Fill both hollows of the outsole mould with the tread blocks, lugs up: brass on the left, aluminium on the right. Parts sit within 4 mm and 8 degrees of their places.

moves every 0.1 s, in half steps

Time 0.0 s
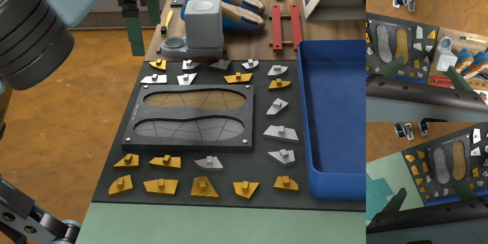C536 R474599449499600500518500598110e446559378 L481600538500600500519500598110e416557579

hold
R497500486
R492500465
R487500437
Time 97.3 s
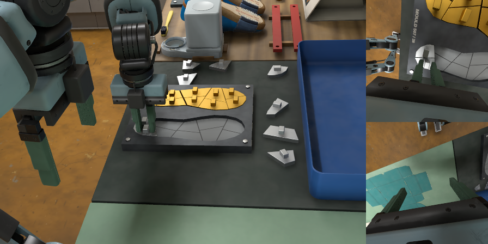C536 R454599373500600500523500597110e415567310 L463664467500600500599500486023e455593543

hold
hold
L500486500
L500462500
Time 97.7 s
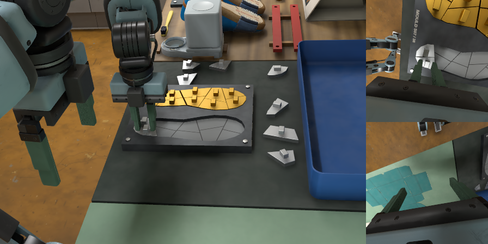C536 R454599373499600500523500597110e415567310 L463662467500600500599500486023e455592543

L513458496500498500500
L532474487500494500500
L556488479500490500500e521488474
L578492474500486500500e526488464
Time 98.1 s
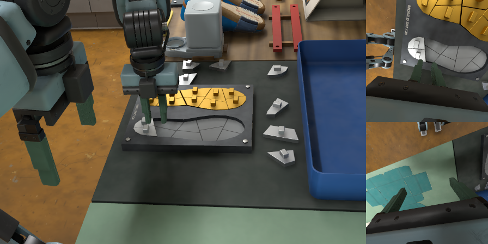C536 R454599373500600500523500597110e415567310 L472656464500600500600500492023e457589540

L591494469500484500500e530490456
L592496467500484500500
L592500467500484500500
L593502469499484498500
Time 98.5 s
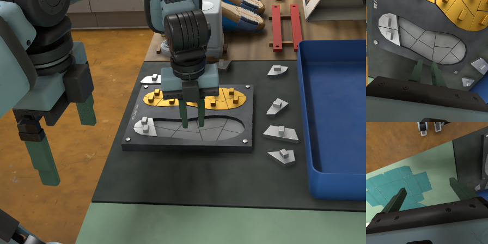C536 R454599373500600500523500597110e415567310 L492656457499600500600501504023e464589529

L593504469499482498500
L593508469499482498500e529506435
L592510467499484498500e527504430
L592512467501484497500
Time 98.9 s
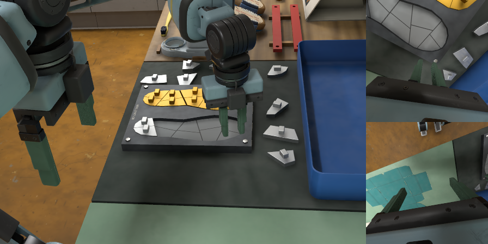C536 R454599373500600500523500597110e415567310 L513657449499600499599501517023e470590516

L593516469501484497500
L589522470500484500500
L581520471499484498500
L566516476499488498500
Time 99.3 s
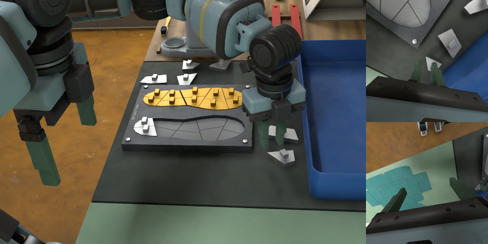C536 R454599373499600500523500597110e415567310 L531661443499600499596501528023e474596497

L546512485501492497500
L521506495
hold
hold
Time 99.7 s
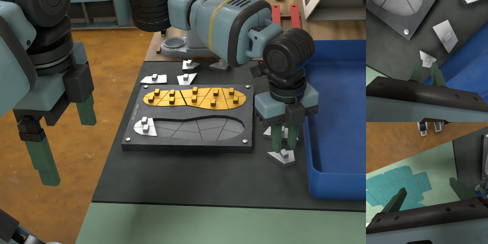C536 R454599373500600500523500597110e415567310 L535662442500600500595500531023e475598488

hold
L500512500
L500522500
L500524500
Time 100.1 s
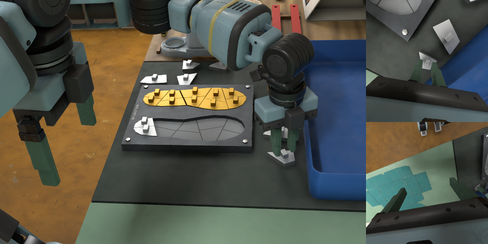C536 R454599373500600500523500597110e415567310 L535665442500600500595500531023e474599488

L502516499
hold
L500502500
hold
hold
L500500500500500500477
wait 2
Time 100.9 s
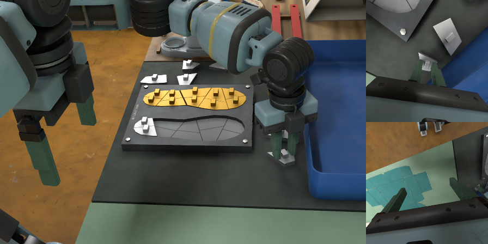C536 R454599373500600500523500597110e415567310 L535667441500600500595500531023e474601488

hold
hold
hold
L500484500e499482503
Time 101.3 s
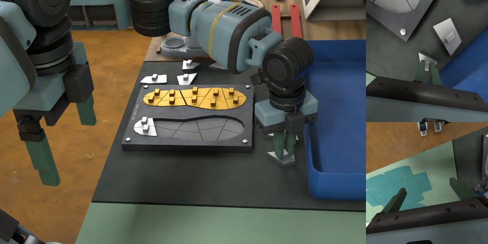C536 R454599373499600500523500597110e415567310 L535667441500600500595500531011e474601488

L500458500
L489440504500502500500
L467442513498506501500
L444456523498512501500
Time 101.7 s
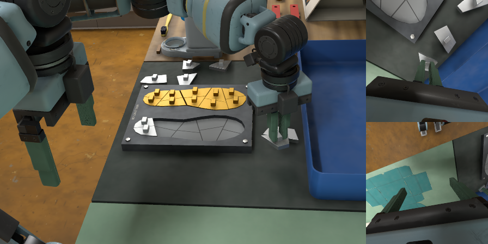C536 R454599373499600500523500597110e415567310 L531655443500600499596500528011e474593494

L426476531500516500500
L413488536501518502500e482478590
L407494537501520502500e478482585
L405496538501520502500e474488580
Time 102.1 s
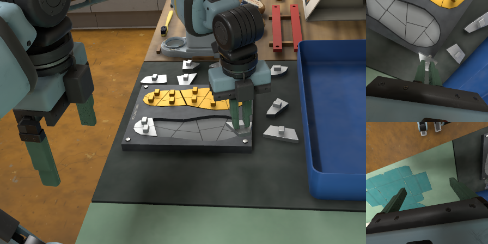C536 R454599373499600500523500597110e415567310 L512652451501600500599499514011e470589514

L405498538501520502500e472490575
L405502538501520502500e469494570
L407504537501520502500e468502568
L408506539501520502500e467504564
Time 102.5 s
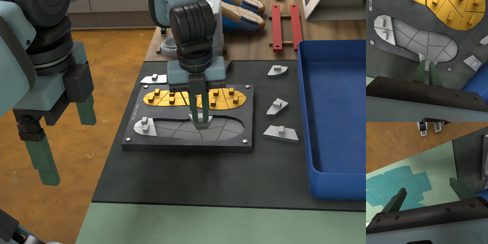C536 R454599373500600500523500597110e415567310 L491652460501600500600499499011e464587530

L406510540501520502500e465506560
L415510535501518502500e468506549
L431510527501514502500e475506538
L453516518500510500500e484508522
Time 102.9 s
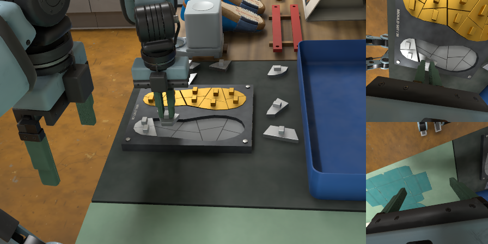C536 R454599373500600500523500597110e415567310 L474655467500600500599500487011e457589541

L480528509e494508508
L496530501e501510497
L500516500
hold
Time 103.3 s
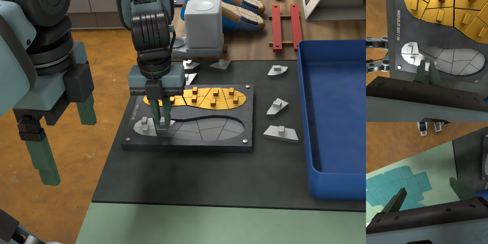C536 R454599373499600500523500597110e415567310 L473659467500600500599500486011e456590542

L500500500
hold
L500502500
L500506500
L500508500
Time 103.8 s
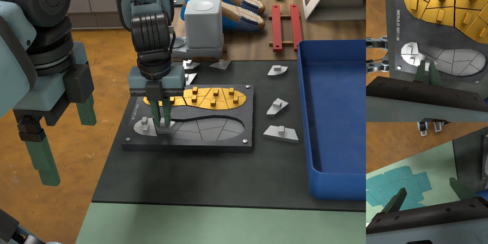C536 R454599373499600500523500597110e415567310 L473660467500600500599500486011e456591542

L500510500
L500510500
L499510498
L497510497
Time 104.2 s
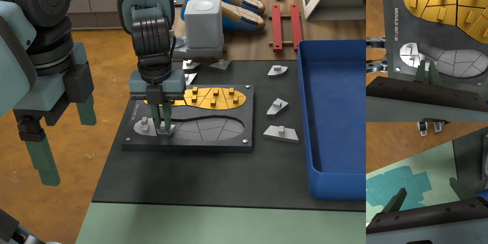C536 R454599373500600500523500597110e415567310 L473662467500600500599500486011e456592541

L497508497
L497506499
L500504500
hold
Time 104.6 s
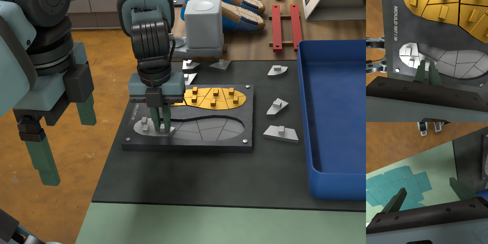C536 R454599373500600500523500597110e415567310 L473664467500600500599500486011e457592541

hold
L500500500500500500512
hold
hold
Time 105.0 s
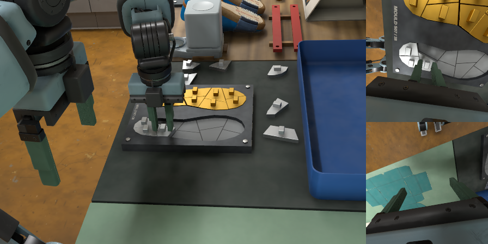C536 R454599373500600500523500597110e415567310 L473664467500600500599500486023e457592541

hold
L500498500
L500478500
L502456499500498500500
L521460506500488500500
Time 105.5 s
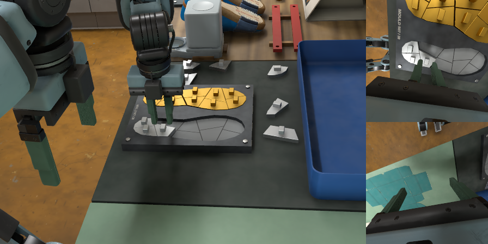C536 R454599373500600500523500597110e415567310 L473658467501600500599499487023e456591542

L544480513500476500500
L570492521501464502500
L589494527501454502500e506494494
L598494528500448500500e507492489
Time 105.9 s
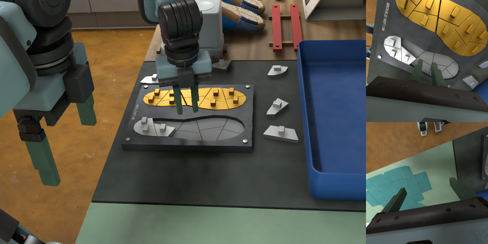C536 R454599373499600500523500597110e415567310 L490656472499600500599501517023e456590541

L598496528499446498500e513498481
L598504528499446498500e519502475
L598508528500446500500
L598512528500448500500
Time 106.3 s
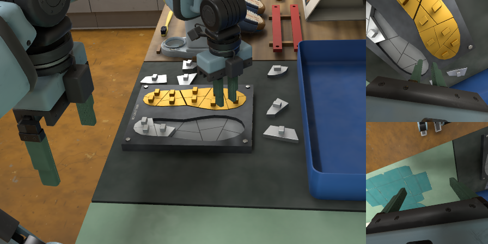C536 R454599373500600500523500597110e415567310 L511656478499600499584501555023e460590536

L598514528501448497500
L598518528501448497500
L597520526501448497500
L581522521499456498500e529512442
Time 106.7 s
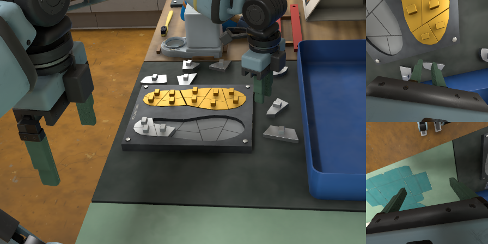C536 R454599373500600500523500597110e415567310 L532660483499600499556501583023e466594525

L560518516499468498500e523512450
L535510509501482497500
hold
hold
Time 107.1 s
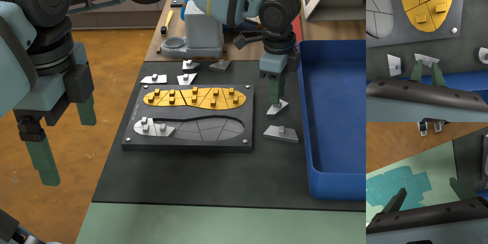C536 R454599373500600500523500597110e415567310 L538662485500600499546501589023e469596518

L500498500500500500500
hold
hold
L499512498
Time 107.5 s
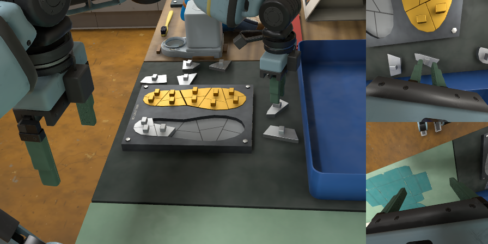C536 R454599373500600500523500597110e415567310 L539662485500600499546501589023e470596518

L500524500
L500524500
L500516500
L500508500
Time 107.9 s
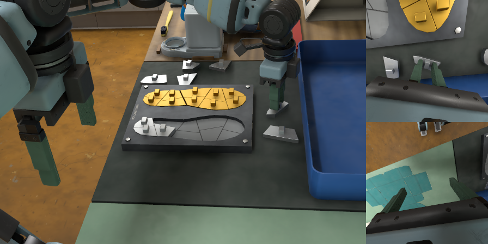C536 R454599373499600500523500597110e415567310 L538667485500600499546501589023e470598518

hold
hold
L499500498500500500477
hold
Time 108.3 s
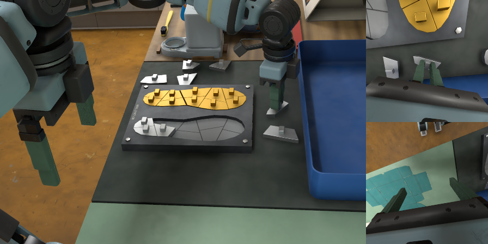C536 R454599373500600500523500597110e415567310 L538667485500600499546501589011e470598518

hold
hold
L500496500
L500470500
L497444499500502500500
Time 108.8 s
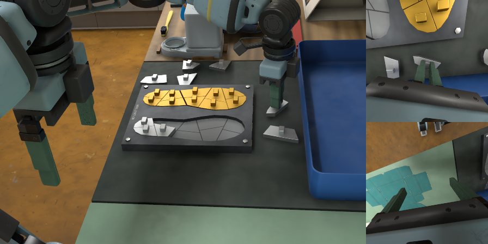C536 R454599373499600500523500597110e415567310 L538664485500600499546501589011e470597518

L478438497500512500500
L456448494500524500500e482466542
L431468489500538500500e474470555
L413484485501550502500
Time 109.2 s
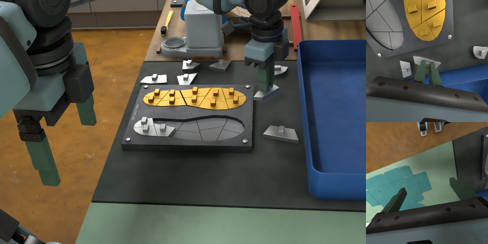C536 R454599373499600500523500597110e415567310 L529653483501600500561500579011e466590527

L406494483501554502500
L406496483499554503500
L404498484499554503500
L406500483500554500500e472498541
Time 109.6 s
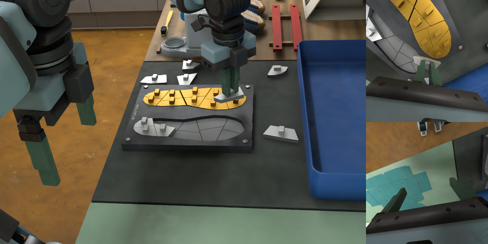C536 R454599373499600500523500597110e415567310 L509652480500600500587500549011e458589539

L405502481500552500500e473496534
L405506481501552502500e477500531
L406510483499554503500e479504526
L408510484499552503500e482506523
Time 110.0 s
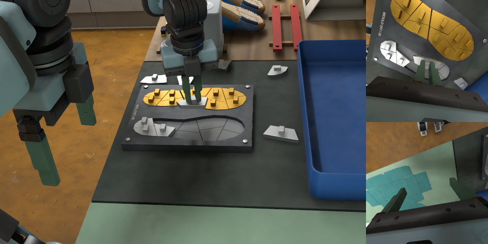C536 R454599373499600500523500597110e415567310 L488653477500600500599500510011e453589545

L423508486500542500500e488504515
L442510490500532500500e494504508
L468522494501518502500e501504502
L491532499
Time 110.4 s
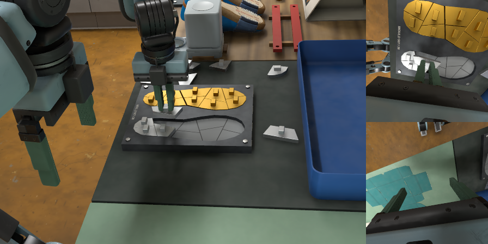C536 R453599373500600500523500597110e415567310 L475656474500600500599500486011e451590547

L500524500
hold
hold
hold
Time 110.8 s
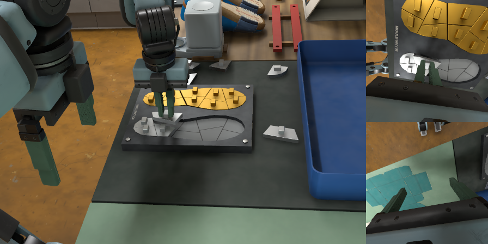C536 R454599373500600500523500597110e415567310 L475660474500600500599500486011e452591547

L502502499
L503506501
L501508502
L500510500
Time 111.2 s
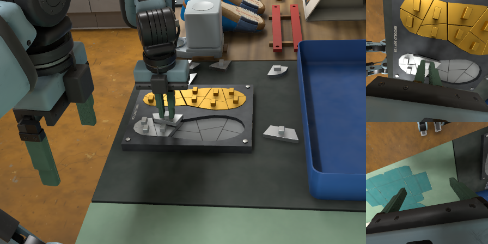C536 R454599373500600500523500597110e415567310 L475661475500600500599500486011e452592547

L500510500
L498510501
L496510501
L498508501
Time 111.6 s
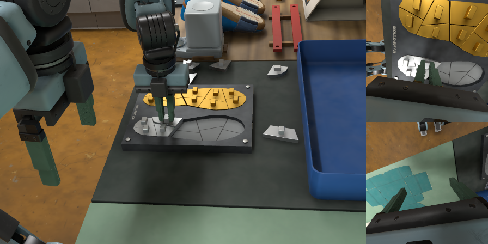C536 R454599373500600500523500597110e415567310 L475663475500600500599500486011e452593547

L500506500
hold
hold
L500500500500500500512
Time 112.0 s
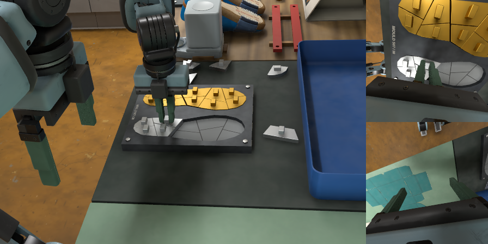C536 R454599373500600500523500597110e415567310 L475664475500600500599500486011e452593547

hold
hold
hold
hold
L500484500
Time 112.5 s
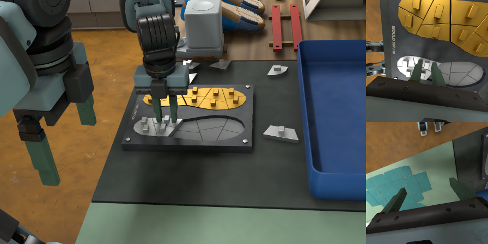C536 R454599373500600500523500597110e415567310 L475664475500600500599500486023e452593547

L500460500
L514458497
L534476493500502500500
L561488486
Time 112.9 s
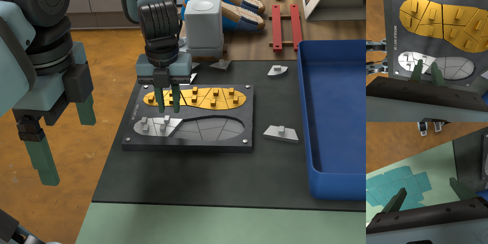C536 R453599373500600500523500597110e415567310 L478657474500600500599500485023e452591546

L581494483500504500500e533488461
L590494480500504500500
L594496479500504500500
L592502480500504500500
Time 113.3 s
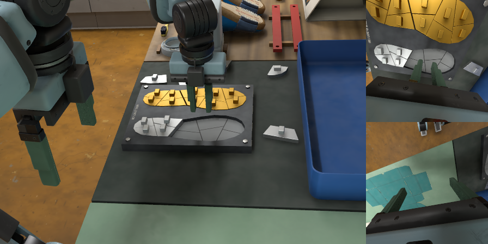C536 R454599373500600500523500597110e415567310 L497655470499600500598501483023e460590537

L593506481499504498500
L593510481499504498500e533502440
L595514481499504498500
L594518479501504497500
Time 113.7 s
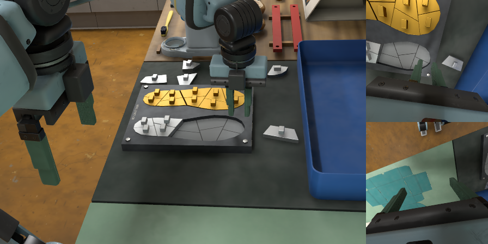C536 R454599373500600500523500597110e415566310 L517657465499600499598501480023e467591523

L592524480502504499500
L583522483499504498500
L565518487499504498500
L540512493
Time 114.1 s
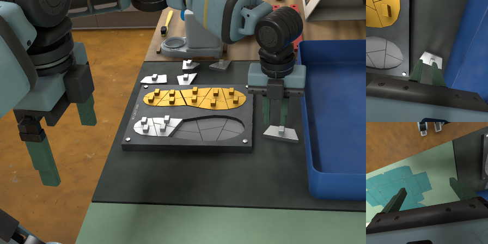C536 R454599373499600500523500597110e415567310 L535661461499600499597501477023e473596506

L516506497
hold
hold
L500512500
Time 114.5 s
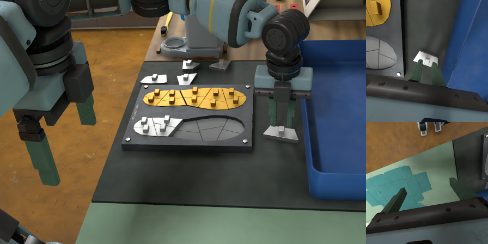C536 R454599373500600500523500597110e415567310 L537662461500600499597500476023e473597504

L502522499
L500524500500502500500
L500516500
L500508500
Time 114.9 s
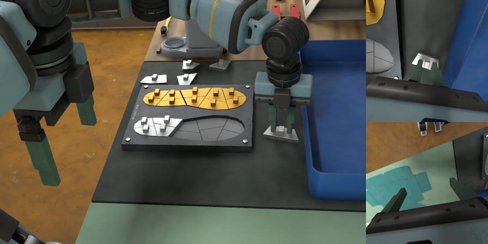C536 R454599373499600500523500597110e415567310 L537667461500600499597500476023e473600503

hold
hold
L500500500500500500477
hold
hold
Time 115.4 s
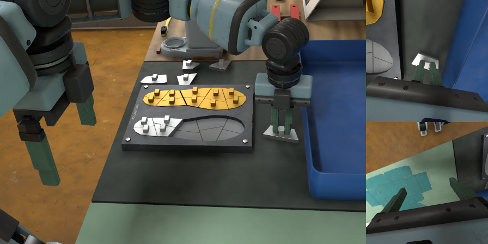C536 R454599373500600500523500597110e415567310 L537667461500600499597500476011e473600503

hold
L500494500
L500470500e501476502
L496446499
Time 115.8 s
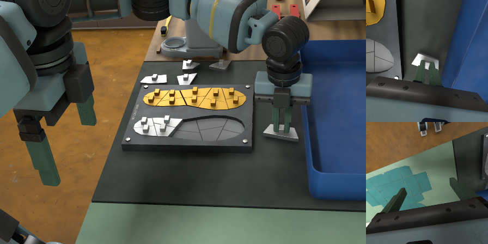C536 R454599373499600500523500597110e415567310 L537664461500600499597500476011e473598503

L479438501500498500500
L458446501500496500500
L433464501500496500500
L417482503500496500500
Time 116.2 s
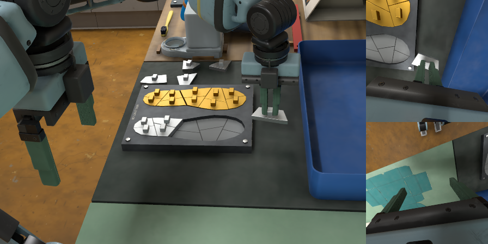C536 R454599373499600500523500597110e415567310 L528653461501600499597499478011e471591513

L410494503499494503500e475484565
L408496501499494503500e477488556
L408500501501496502500e475492553
L408504501501496502500e479492545
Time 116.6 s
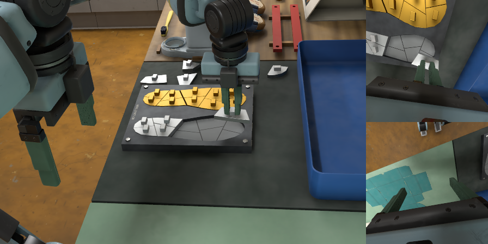C536 R454599373499600500523500597110e415567310 L508652462500600499598499481011e466588526

L408508501501494502500
L410512503501494502500
L427510501498496501500
L446512501
